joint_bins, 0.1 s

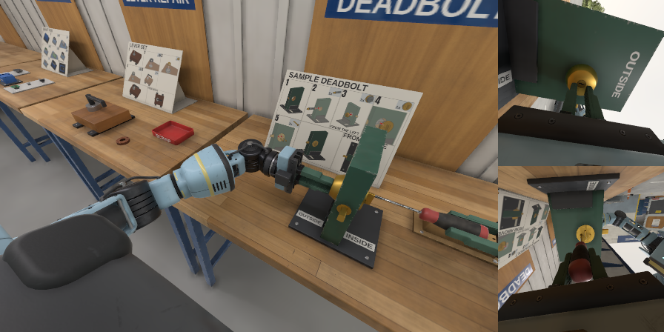R joints 66 32 -24 69 -53 81 91, 578 -183 140, 1 100 -3, -98 1 -18, 29. L joints 72 33 -49 79 -40 60 7, 557 63 141, -2 -100 0, 0 0 100, 15. Torso joints 433. Base. Camera 172 43 492, 65 39 -65, 52 -86 0

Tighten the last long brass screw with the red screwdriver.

132 130 122 125 134 128 170 0 128 128 128 129 128 128 129 36 127 128 128 128
